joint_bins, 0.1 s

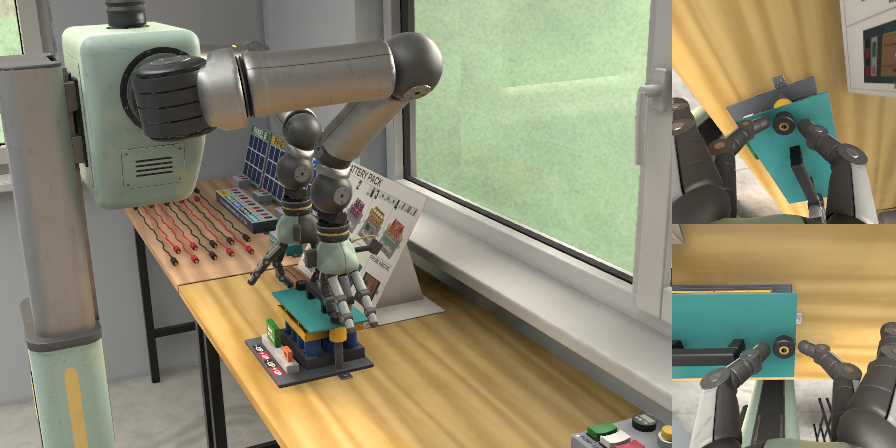R joints 97 12 -127 117 -55 -9 -84, 373 -61 123, 0 -1 -100, 6 -100 1, 32, tips 0 -25 145, 23 101 130, 0 24 147, -23 101 130. L joints 87 32 -116 121 -67 -17 -27, 374 132 123, 0 -1 -100, 91 -41 0, 32, tips 0 25 145, 23 -101 131, 0 -24 147, -23 -101 130. Torso joints 801. Base. Camera -179 -1441 754, 36 89 -29, 92 -39 -4

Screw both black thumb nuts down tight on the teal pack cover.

127 129 129 128 127 127 85 64 128 128 128 128 128 128 128 128 128 128 128 128 125 129 132 129 125 127 172 64 128 128 128 128 128 128 128 128 128 128 128 128 128 128 128 128
